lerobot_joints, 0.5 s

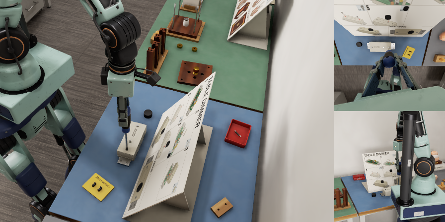R joints -62 15 -63 125 17 49 -38, 386 31 1066, -1 0 -100, 46 -89 0, 31. Torso joints 430. Base. Camera 710 -442 1750, -25 61 -76, 89 46 7
{"j1.pos": -62.1, "j2.pos": 14.5, "j3.pos": -63.0, "j4.pos": 125.4, "j5.pos": 17.0, "j6.pos": 49.5, "j7.pos": -38.4, "grip.pos": 22, "t1.pos": 430.5, "forward.pos": 0.0, "left.pos": 0.0, "turn_left.pos": 0.0}

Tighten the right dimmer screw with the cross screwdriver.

{"j1.pos": -72.9, "j2.pos": 24.4, "j3.pos": -78.0, "j4.pos": 125.8, "j5.pos": 30.3, "j6.pos": 53.1, "j7.pos": 11.6, "grip.pos": 0, "t1.pos": 430.3, "forward.pos": -0.1, "left.pos": -0.2, "turn_left.pos": 0.0}
